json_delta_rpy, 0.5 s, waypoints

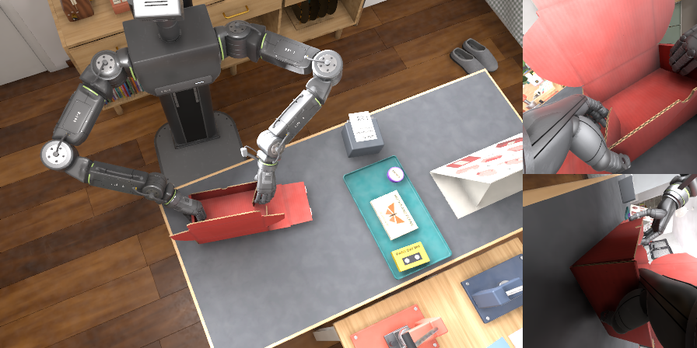R 545 -82 21, 55 -4 -84, 17 98 7, 3, tips 10 31 103, 18 47 103, 4 48 104, -10 49 102, -22 49 92. L 517 140 65, -5 -23 -97, -98 18 1, 52, tips 13 -6 104, 18 -71 105, 4 -69 106, -10 -71 102, -23 -71 92. Base. Camera 961 -17 1440, -34 13 -93, 29 96 3

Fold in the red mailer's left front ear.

{"right": {"position": {"x": 1.4, "y": -1.2, "z": -6.4}, "rotation": {"roll": 0.0, "pitch": -0.7, "yaw": 0.0}, "grip": 0.00, "thumb": {"thumb_x": 6.9, "thumb_y": 33.0, "thumb_z": -19.7}, "index": {"index_x": -1.2, "index_y": -10.3, "index_z": -4.4}, "middle": {"middle_x": 0.4, "middle_y": -10.6, "middle_z": -5.6}, "ring": {"ring_x": 0.4, "ring_y": -3.7, "ring_z": -1.2}, "little": {"little_x": 0.2, "little_y": -0.8, "little_z": -0.2}}, "left": {"position": {"x": -7.0, "y": -14.5, "z": -2.0}, "rotation": {"roll": 0.0, "pitch": 0.1, "yaw": -0.1}, "grip": 0.40, "thumb": {"thumb_x": 0.6, "thumb_y": -12.2, "thumb_z": -1.0}, "index": {"index_x": -0.5, "index_y": 13.8, "index_z": -0.8}, "middle": {"middle_x": 0.0, "middle_y": 11.6, "middle_z": -1.5}, "ring": {"ring_x": 0.0, "ring_y": 13.8, "ring_z": 0.1}, "little": {"little_x": -0.1, "little_y": 12.9, "little_z": -0.1}}, "base": {"forward": 0.0, "left": -0.1, "turn_left": 0.0}}
